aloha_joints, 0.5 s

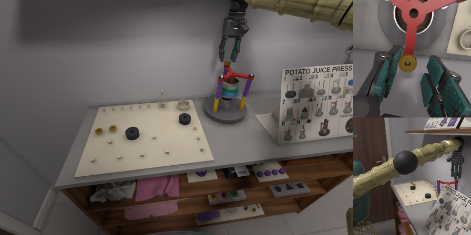R joints 123 38 66 77 -64 -94 39, 849 -270 255, -1 1 -100, 8 100 1, 40. Torso joints 509. Base. Head -3 41. Camera 134 -5 525, 75 -4 -66, -5 -100 0
[2.153, 0.663, 1.148, 1.349, -1.115, -1.632, 0.687, 0.36, 0.509, 0.000, 0.000, 0.000, -0.049, 0.719]

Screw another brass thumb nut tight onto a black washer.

[2.147, 0.623, 1.199, 1.431, -1.107, -1.625, 0.657, 0.36, 0.509, 0.000, 0.000, 0.000, -0.049, 0.718]
